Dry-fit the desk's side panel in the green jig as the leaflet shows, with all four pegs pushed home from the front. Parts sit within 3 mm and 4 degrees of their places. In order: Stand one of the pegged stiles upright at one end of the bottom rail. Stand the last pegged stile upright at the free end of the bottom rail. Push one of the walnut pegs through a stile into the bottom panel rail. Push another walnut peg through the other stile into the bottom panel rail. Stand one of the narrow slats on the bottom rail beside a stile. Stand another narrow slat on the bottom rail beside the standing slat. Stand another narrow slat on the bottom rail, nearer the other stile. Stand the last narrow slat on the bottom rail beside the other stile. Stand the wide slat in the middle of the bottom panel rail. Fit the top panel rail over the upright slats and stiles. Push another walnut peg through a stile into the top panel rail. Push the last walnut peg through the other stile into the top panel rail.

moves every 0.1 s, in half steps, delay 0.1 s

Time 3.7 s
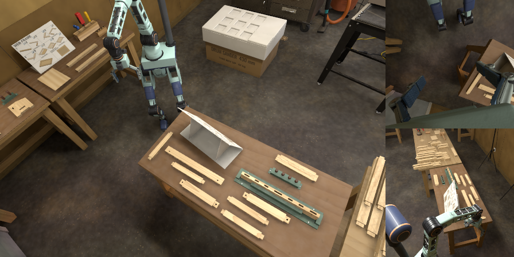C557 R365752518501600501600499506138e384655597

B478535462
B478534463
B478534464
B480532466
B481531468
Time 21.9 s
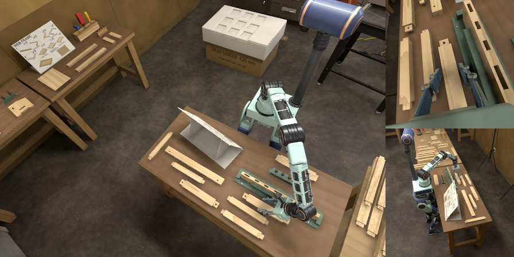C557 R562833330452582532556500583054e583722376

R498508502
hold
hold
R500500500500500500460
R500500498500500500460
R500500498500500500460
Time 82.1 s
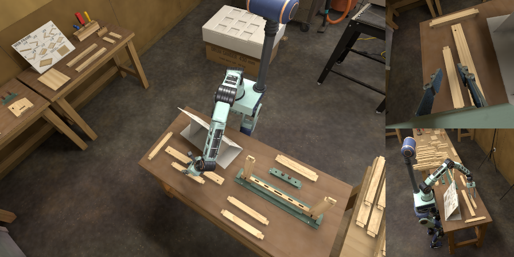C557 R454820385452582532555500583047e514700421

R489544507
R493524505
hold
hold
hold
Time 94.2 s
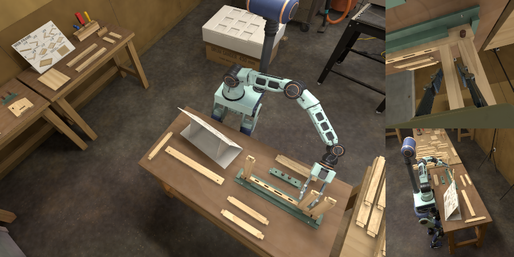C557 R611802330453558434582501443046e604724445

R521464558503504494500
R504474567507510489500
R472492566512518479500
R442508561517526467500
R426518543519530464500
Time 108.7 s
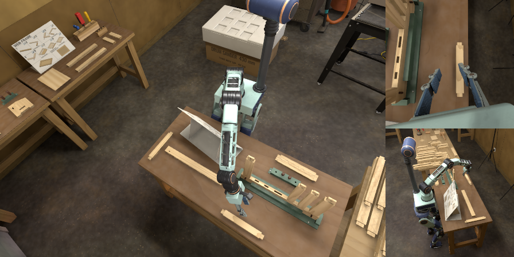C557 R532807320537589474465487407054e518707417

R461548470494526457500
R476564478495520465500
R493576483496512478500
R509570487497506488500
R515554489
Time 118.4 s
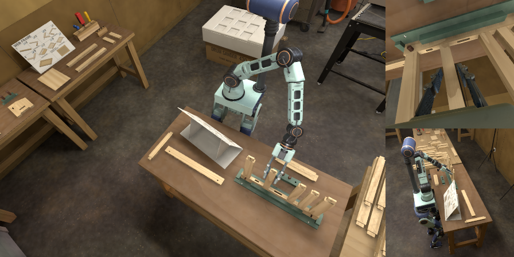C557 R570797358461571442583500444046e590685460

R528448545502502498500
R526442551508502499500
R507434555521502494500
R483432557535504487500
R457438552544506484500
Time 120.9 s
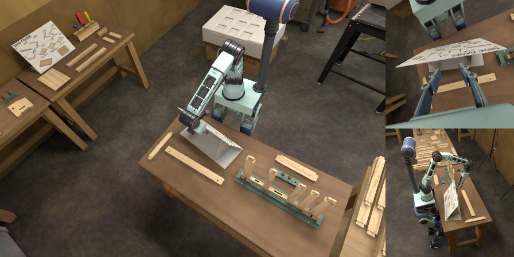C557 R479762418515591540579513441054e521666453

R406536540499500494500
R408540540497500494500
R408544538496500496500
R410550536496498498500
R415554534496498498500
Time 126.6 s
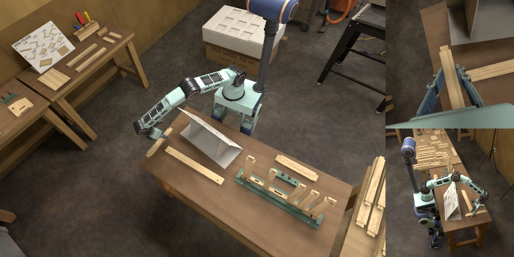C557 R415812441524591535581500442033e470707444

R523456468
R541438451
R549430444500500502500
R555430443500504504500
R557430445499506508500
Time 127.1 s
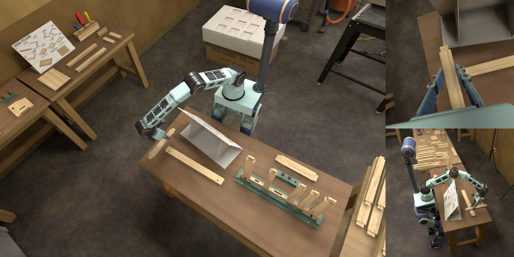C557 R424799430523591534581502441033e477699443

R561432447501508514500
R563434447500510518500
R567436450500510520500
R571436452500512522500
R574438455500512526500
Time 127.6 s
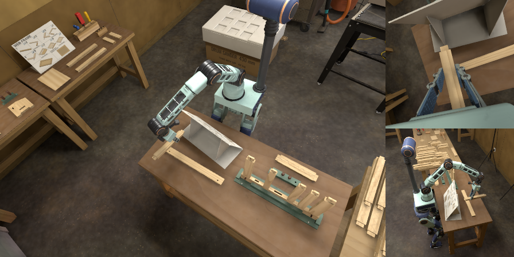C557 R442781416510594533575514435033e497683442

R574440455501512528500
R578444459501512530500
R582444461501512532500
R586446464501510534500
R587450468501510534500
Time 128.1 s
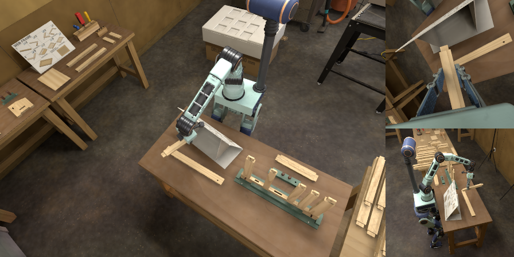C557 R463765405486593533559534427033e520670447

R589456470501508536500
R593458472501506538500
R595464476501502536500
R596468479499500536500
R600472481499498536500
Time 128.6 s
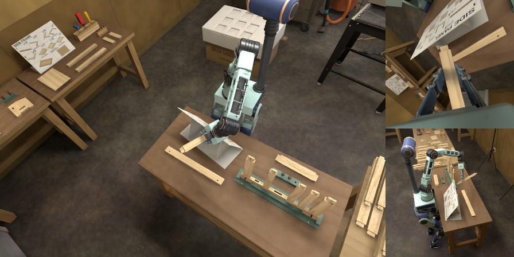C557 R488753398456583533541552425033e540665454

R602478485499496534500
R604488487497492532500
R603494489493488532500
R603502491491484529500
R605510491490478525500e571516518
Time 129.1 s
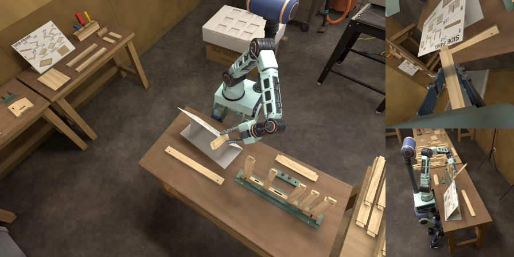C557 R516749394429566525529559425033e556667456

R601520493488476519500
R601530493485472515500
R595542491479468510500
R591552488475464506500
R583560488472464501500
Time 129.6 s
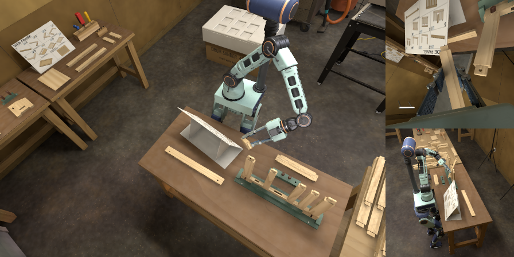C557 R543757392417555495539552425033e572670463

R576568485468462495500
R564572480467464491500
R556576475465466489500
R545580470465468487500
R535586463465468485500
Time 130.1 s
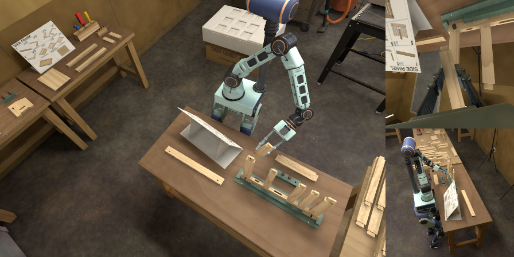C557 R562777387428550451566526430033e584674471

R524588456467470483500
R511588449471476483500
R497572449479484486500e567580496
R486548457489490493500
R485524470
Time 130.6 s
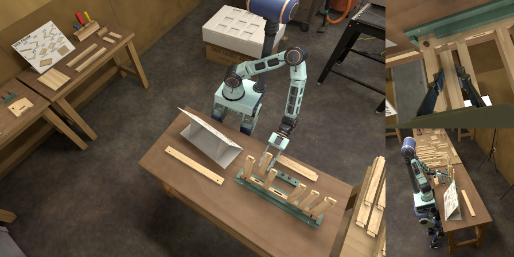C557 R565799374447542426581500442033e603693472

hold
R496498496
hold
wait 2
R498500498
R487502489
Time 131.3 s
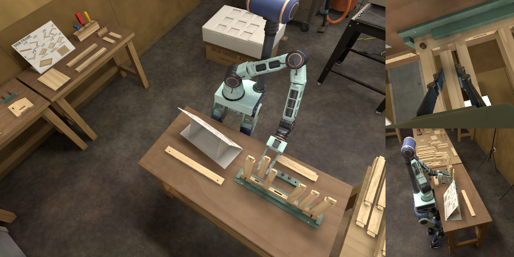C557 R564801372448542425582500443033e605697470

R476504478
R474506476502500500500
R480510480
R489506489
hold
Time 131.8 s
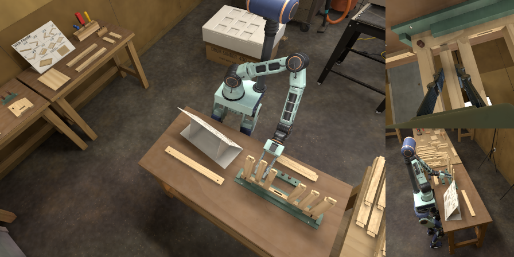C557 R559802367448542426582500443033e605699466

hold
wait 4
R500502500
R502506500
R502508500
R500510500
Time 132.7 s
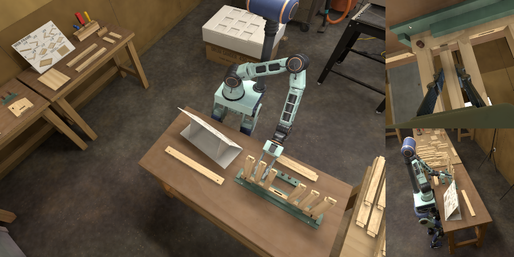C557 R559803366448542426582500443033e605700465

R500510500
R502512502
hold
hold
hold
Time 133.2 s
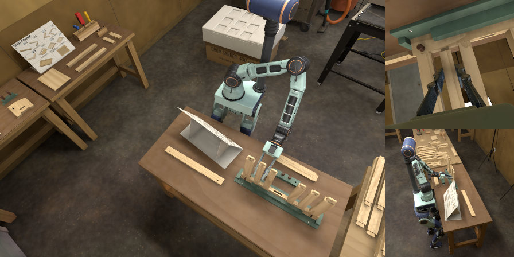C557 R558806366448542426582500443033e606703464

R500512500
R500522502
R500516502
R500504502500500500513
hold
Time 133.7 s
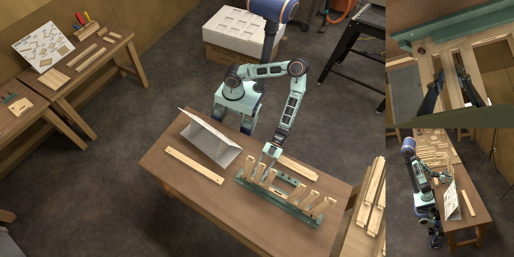C557 R558808366448541426582500443033e607705464

hold
R500500500
hold
hold
R514490517
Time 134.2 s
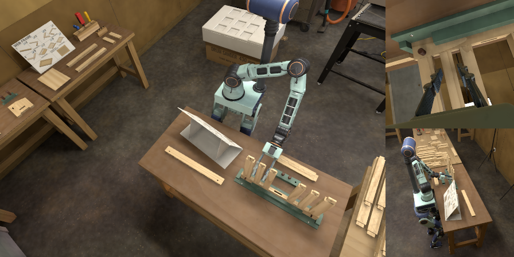C557 R559809367448542426582500443046e607705464

R529480537500502498500
R540474544503506494500
R547480536505510488530
R552492521506518476500
R552504505509526467500
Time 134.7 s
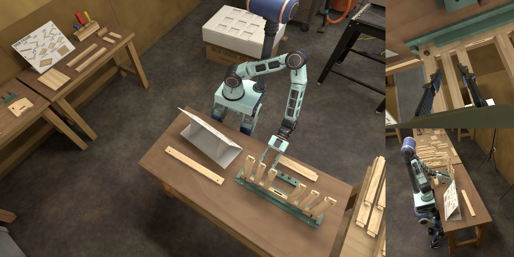C557 R568804376447547430578496438052e604696469

R548510498509528463500
R546510498510530461500
R546512502508530459500
R542512504508528461500
R542512506508528461500
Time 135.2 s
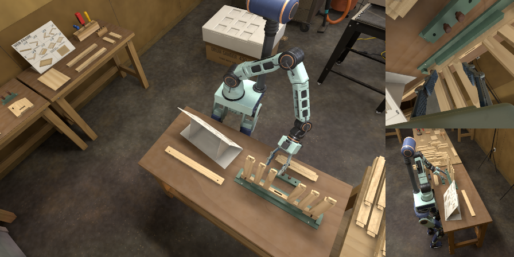C557 R581807376451571448554477419076e593688460

R540512506508528459500
R539512508506528460500
R539512510506528460500
R539514512504528458500
R535512513504528458500
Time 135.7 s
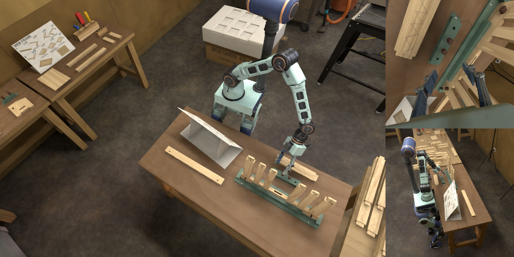C557 R593810379470588464519469407076e584683454

R537512515504526458500
R537510513504526460500
R537512515504526458500e471488491
R537512515504524458500e471488491
R537510515502524458500e469488489
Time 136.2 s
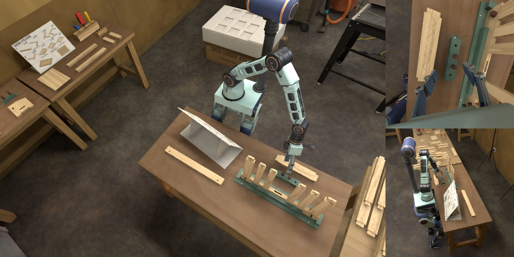C557 R603814383498596471482471406076e575679451

R537510515502526458500e462490480
R535508515502524458500e452496472
R537510513502522456500
R537512511502522456500
R535514509502522458500
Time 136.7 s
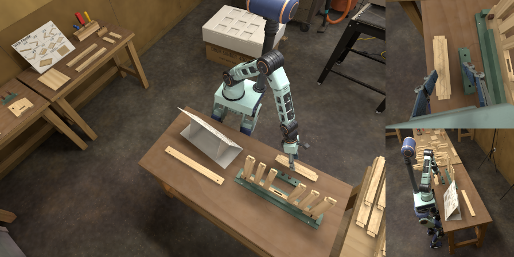C557 R613816387528591469452486413076e565678445

R534526503501518464500
R530538499501512472500
R524544496501506484500
R517542493501500494500
R508526497
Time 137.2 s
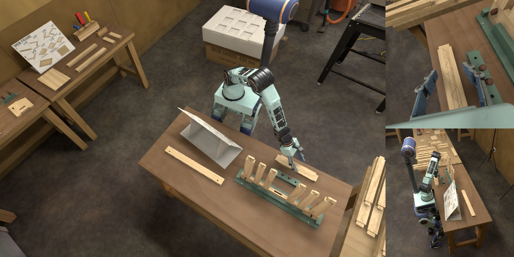C557 R621825387545582465439500421076e554688430

R502510500
hold
hold
hold
R504512500
R510522501
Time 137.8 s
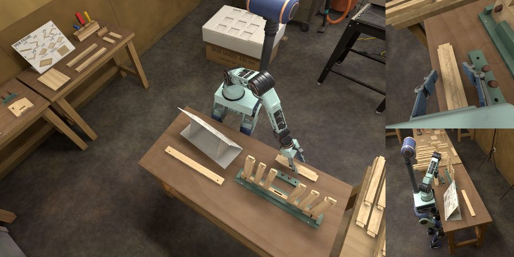C557 R622827387546582465440500420076e554691428

R510528499500498500500
R509528495
R507524495
R504516496
hold
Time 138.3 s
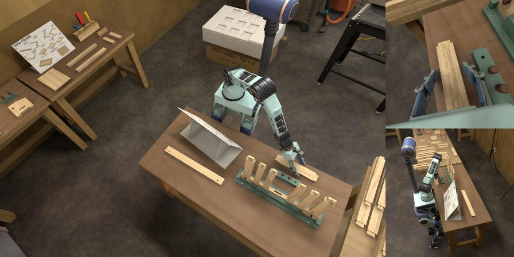C557 R624834386546582466441500420076e556697424

R500502500
hold
R500500500500500500460
R500500500500500500460
R500500500500500500460
R500500500500500500460
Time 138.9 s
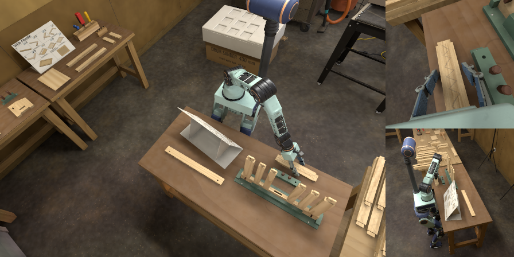C557 R624835386546582466441500420068e557698424

R500500500500500500460
R500500500500500500490
R500500500500500500490
R500500500500500500490
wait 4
R500476500
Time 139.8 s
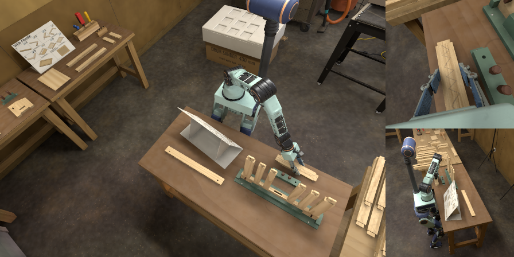C557 R624835386546582466441500420055e557698424

R500452500
R500438498
R497438494502496504500
R490444479505486514500
R485454467506476525500
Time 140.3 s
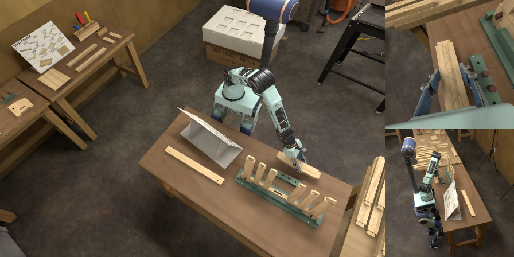C557 R624822385545583468443499418055e554689429

R483464464506474527500
R486474475504478522500
R491484487501488512500
R497494494500496504500
hold
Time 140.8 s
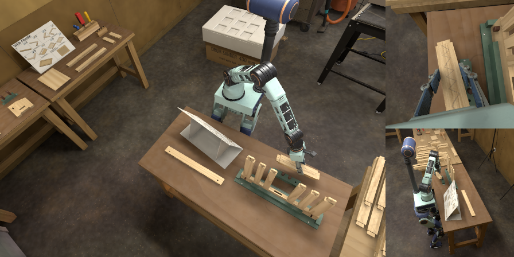C557 R620815378534592478459494409055e556684434

hold
R495486491499490510500
R488472483500476522500
R482464478499470530500
R480464476499468532500e519502508
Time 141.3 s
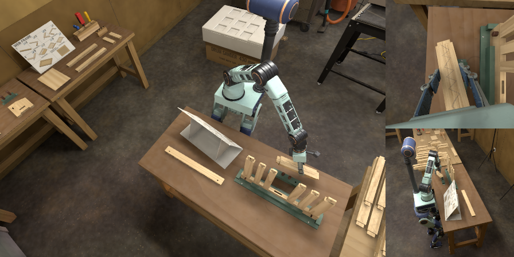C557 R618811375526595482472490405055e558683435

R480462478497466534500e520502506
R480464480495466534500
R480464482493466533500
R479466484493466533500
R477468484491466533500
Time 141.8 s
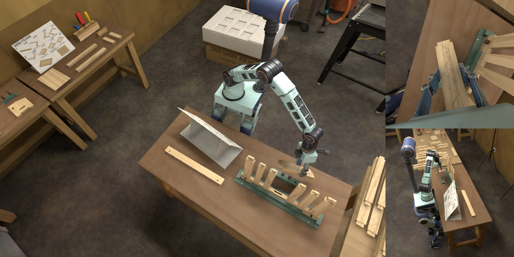C557 R613801370501598483508483402055e564684438

R477470484489466533500
R477472486489468533500
R475474486487470533500
R475478486487470533500
R475480486485470535500
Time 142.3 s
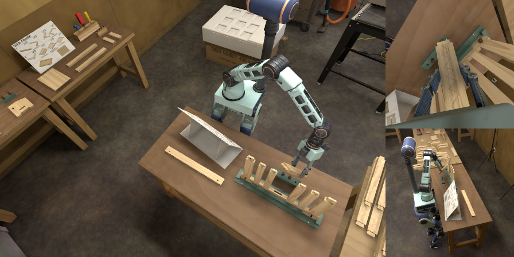C557 R606794365479593469543481412055e571683443

R473484486485470535500
R471486485485472537500
R469492485483474537500
R469498483483474537500
R466504481483476535500
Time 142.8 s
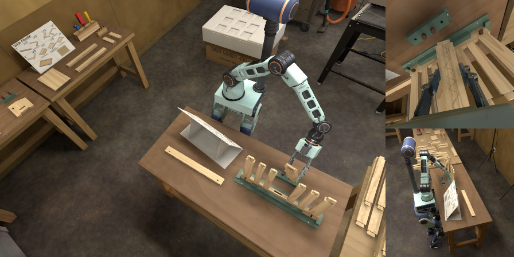C557 R598790361461576448571488430055e579683449

R464510477483478535500
R466512477485482529500
R474514480490490519500
R483508486495496510500
R494502495500498502500
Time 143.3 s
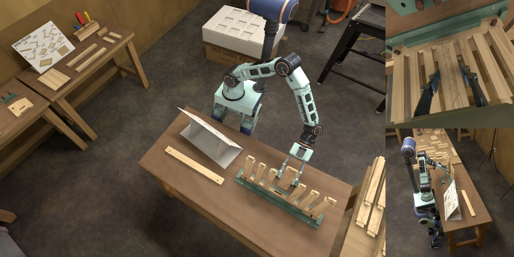C557 R590793355454558433582500443055e587688451

hold
hold
hold
R489502487
R478504472
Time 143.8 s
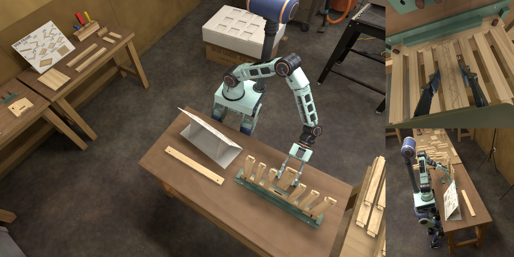C557 R589793354454558433583500444055e587689451

R477508470502500500500
R482510476
R493506487
hold
hold
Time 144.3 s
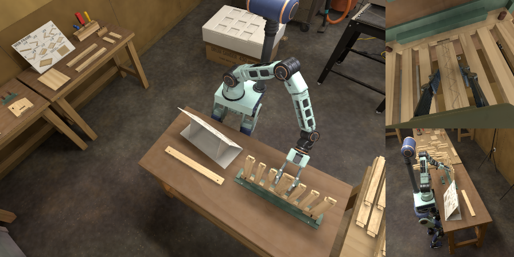C557 R585796348454559433583500444055e586691447

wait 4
R498502500
R496504498
R498508498
R500510500
R500510500
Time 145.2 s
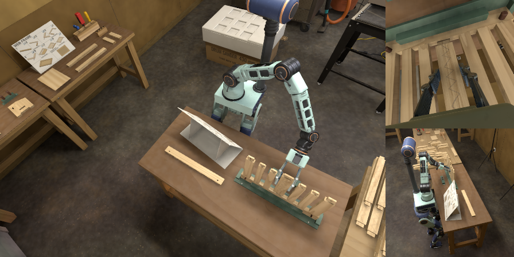C557 R585796348454559433583500444055e586691447

R500512500
R500506500
hold
hold
R500512500
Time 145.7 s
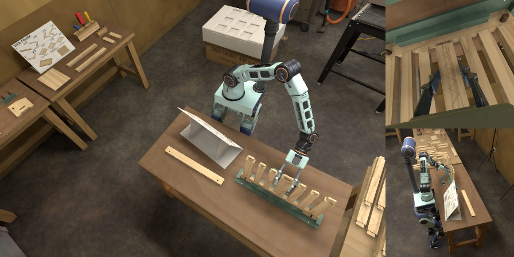C557 R585799348454559433583500444055e587693446

R500522500
R500516500
R500506502500500500513
hold
hold
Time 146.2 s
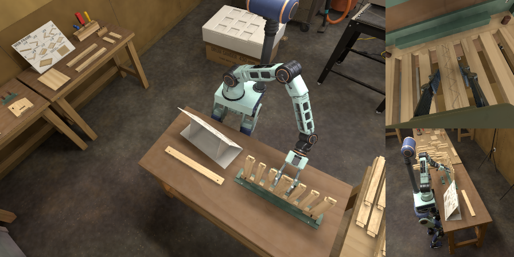C557 R585801348454558433583500444055e588695446

hold
hold
hold
R512484517
R523468534500500500497
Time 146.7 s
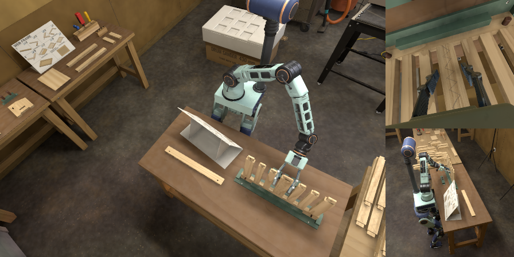C557 R585801348454558433583501444068e588695445

R528456545
R524446546502502498500
R510428549504504496500
R490414545507506495500
R472406538511508491500
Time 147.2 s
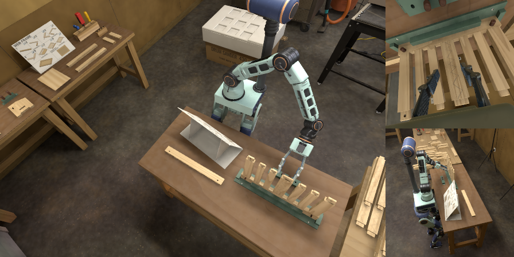C557 R590786361455561435582500443065e585683455

R461408531513510489500
R449410528515512487500
R442416525517514486500
R432422520518518484500
R424430515518522482500
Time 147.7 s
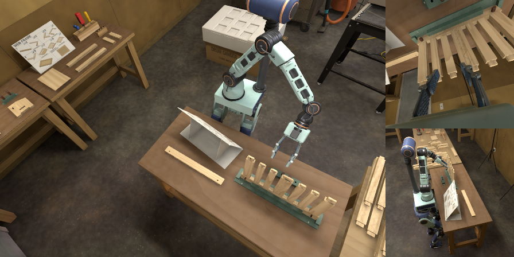C557 R577762369457574448576498435065e564666465

R415442512518526478500
R407454512518530474500
R401472511519532472500
R397488511517536469500
R399506509513536469500
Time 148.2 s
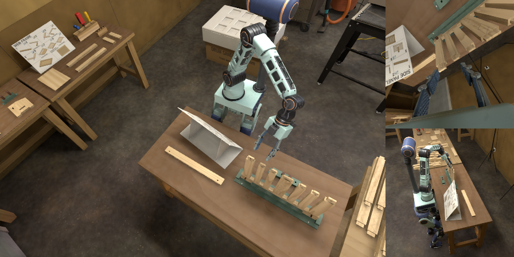C557 R553749373467590472555494417065e548659470

R401520509511536469500
R405534511509536469500
R405544511505536468500
R408550514503534470500
R412554516503532470500
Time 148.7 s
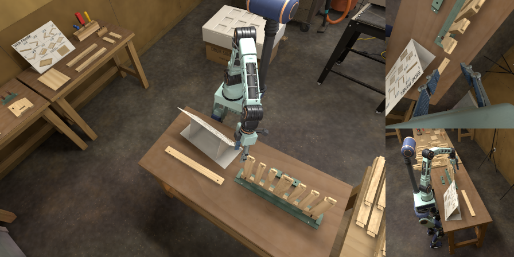C557 R527757375489599488521490403065e538659467

R414560518501532470500
R418564519499530472500
R422564521499528472500
R424564521497528472500
R422566523495526471500
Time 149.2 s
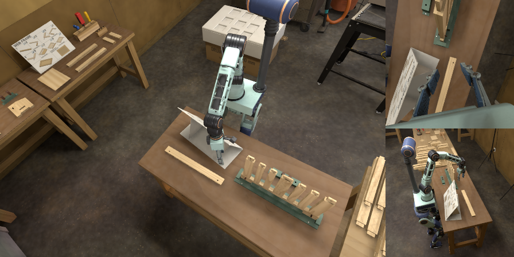C557 R505774380514598488490489401065e526662460

R425568527497524472500
R425568529497524472500
R429566528494522473500
R429568532492522473500
R428570536494522473500
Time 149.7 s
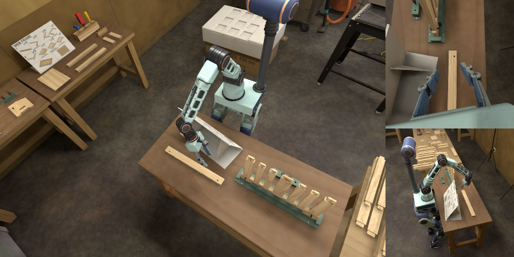C557 R484793387536591478465491407065e507671452

R430568536494520473500
R430570536492518475500
R432570536492516475500
R440570537494516477500
R460572524495512484500
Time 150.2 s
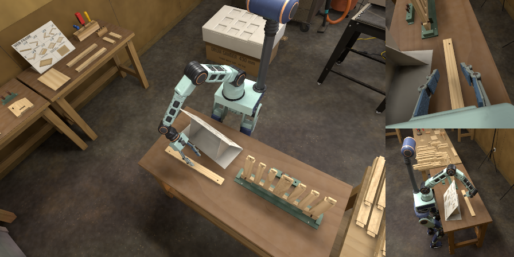C557 R465812397553577465447498415065e480688450

R483570511497508490500
R502560496
R513544491
R513524493
hold
